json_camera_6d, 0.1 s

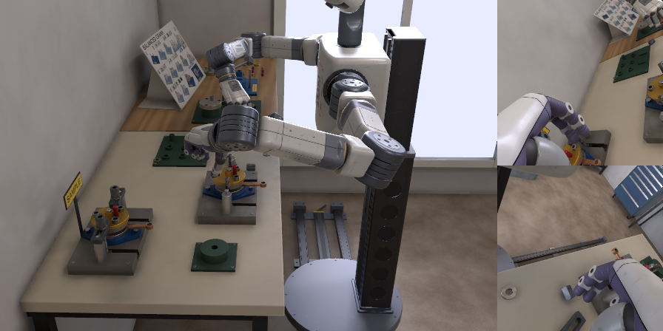R -25 -145 1738, 0 88 47, 52 40 -75, 58, tips 15 10 125, 23 83 126, 7 83 125, -10 40 66, -22 39 59. L -89 -3 1172, -16 71 69, 51 66 -56, 38, tips 15 -20 124, 24 -73 125, 6 -73 125, -10 -40 66, -22 -39 59. Camera 842, -1 -88 -48
{"right": {"position": [-0.025, -0.145, 1.738], "rotation": [0.852, -0.248, 0.462, 0.524, 0.399, -0.753], "gripper": 0.058, "thumb": [0.015, 0.010, 0.125], "index": [0.023, 0.083, 0.126], "middle": [0.007, 0.083, 0.125], "ring": [-0.010, 0.040, 0.066], "little": [-0.022, 0.039, 0.059]}, "left": {"position": [-0.089, -0.003, 1.172], "rotation": [0.849, -0.262, 0.459, 0.506, 0.658, -0.559], "gripper": 0.038, "thumb": [0.015, -0.020, 0.124], "index": [0.024, -0.073, 0.125], "middle": [0.006, -0.073, 0.125], "ring": [-0.010, -0.040, 0.066], "little": [-0.022, -0.039, 0.059]}}

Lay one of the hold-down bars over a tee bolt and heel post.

{"right": {"position": [-0.022, -0.156, 1.760], "rotation": [0.668, -0.357, 0.653, 0.744, 0.314, -0.589], "gripper": 0.058, "thumb": [0.015, 0.010, 0.125], "index": [0.023, 0.083, 0.126], "middle": [0.007, 0.083, 0.125], "ring": [-0.010, 0.040, 0.066], "little": [-0.021, 0.039, 0.058]}, "left": {"position": [-0.089, -0.003, 1.172], "rotation": [0.849, -0.262, 0.459, 0.505, 0.657, -0.559], "gripper": 0.038, "thumb": [0.015, -0.020, 0.125], "index": [0.024, -0.073, 0.125], "middle": [0.006, -0.073, 0.125], "ring": [-0.010, -0.040, 0.066], "little": [-0.022, -0.039, 0.059]}}
